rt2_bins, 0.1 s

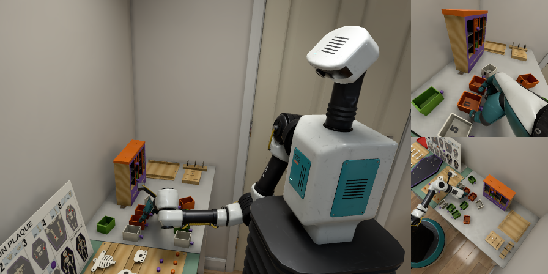R 481 -402 60, 52 -12 -84, -23 -97 0, 32, tips 15 15 124, 15 79 125, 6 44 74, -10 41 66, -22 39 59. Base. Camera 447 611 831, -18 -90 -39, -98 18 5

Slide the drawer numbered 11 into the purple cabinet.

0 128 128 123 128 128 128 171 128 128 128 128 128 128 128 128 128 128 128 128 128 128 128 128 128 128
